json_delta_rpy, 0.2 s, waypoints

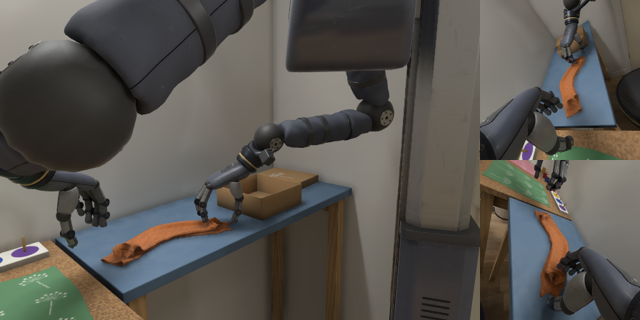R 327 -94 31, 9 5 -99, 90 43 10, 55, tips 15 12 125, 21 82 126, 4 82 126, -12 82 122, -28 85 110. L 463 186 98, 0 -11 -99, -2 99 -11, 55, tips 15 -12 124, 21 -82 125, 4 -82 125, -12 -83 122, -28 -85 109. Base. Camera -8 660 357, 34 -91 -22, -94 -34 -3

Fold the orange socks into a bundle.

{"right": {"position": {"x": 1.2, "y": 0.9, "z": -15.1}, "grip": 0.57, "thumb": {"thumb_x": 0.0, "thumb_y": 1.0, "thumb_z": 0.0}, "index": {"index_x": 0.0, "index_y": 0.2, "index_z": 0.0}, "middle": {"middle_x": 0.0, "middle_y": -1.0, "middle_z": 0.0}, "ring": {"ring_x": 0.0, "ring_y": -2.0, "ring_z": 0.0}, "little": {"little_x": 0.0, "little_y": -3.0, "little_z": 0.0}}, "left": {"position": {"x": 0.1, "y": -0.1, "z": 0.0}, "thumb": {"thumb_x": 0.1, "thumb_y": 0.2, "thumb_z": 0.0}, "index": {"index_x": 0.0, "index_y": -0.7, "index_z": 0.0}, "middle": {"middle_x": 0.1, "middle_y": 0.0, "middle_z": 0.0}, "ring": {"ring_x": 0.0, "ring_y": -0.6, "ring_z": 0.0}, "little": {"little_x": 0.1, "little_y": -0.5, "little_z": 0.0}}}
